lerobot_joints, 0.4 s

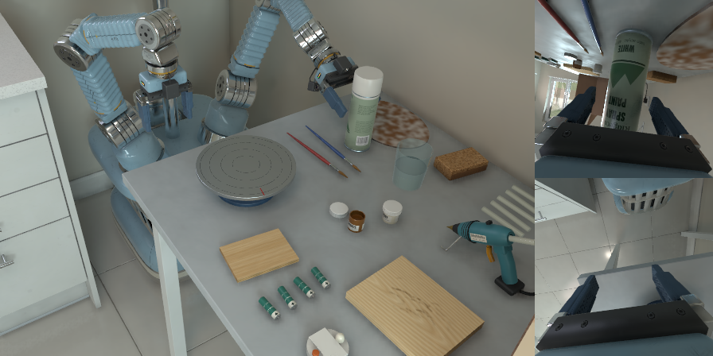R joints -5 9 22 71 -23 109 22, 424 -203 839, 0 0 -100, 0 100 0, 94. L joints -17 5 1 95 -59 28 45, 632 200 859, 91 -1 -41, 1 100 0, 94. Torso joints 171. Camera 1430 -622 1559, -63 44 -64, 55 83 3
{"right_j1.pos": -5.0, "right_j2.pos": 9.4, "right_j3.pos": 22.3, "right_j4.pos": 70.9, "right_j5.pos": -22.5, "right_j6.pos": 108.6, "right_j7.pos": 21.6, "right_grip.pos": 100, "left_j1.pos": -16.7, "left_j2.pos": 5.1, "left_j3.pos": 1.1, "left_j4.pos": 94.7, "left_j5.pos": -59.4, "left_j6.pos": 27.8, "left_j7.pos": 44.9, "left_grip.pos": 100, "t1.pos": 170.6}

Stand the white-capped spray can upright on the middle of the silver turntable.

{"right_j1.pos": -5.0, "right_j2.pos": 9.4, "right_j3.pos": 22.3, "right_j4.pos": 70.9, "right_j5.pos": -22.5, "right_j6.pos": 108.6, "right_j7.pos": 21.6, "right_grip.pos": 100, "left_j1.pos": -15.9, "left_j2.pos": 8.5, "left_j3.pos": 0.8, "left_j4.pos": 91.2, "left_j5.pos": -58.6, "left_j6.pos": 26.8, "left_j7.pos": 43.7, "left_grip.pos": 100, "t1.pos": 170.6}
